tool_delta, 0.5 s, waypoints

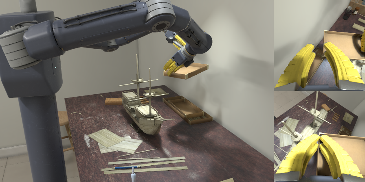R 135 347 1351, -49 66 57, 69 -10 72, 0. L 266 289 1523, 59 65 -48, -56 -10 -82, 28. Camera 666, -1 31 95, 100 4 0

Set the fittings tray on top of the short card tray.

R523502505511501491501 L505513511495496502499
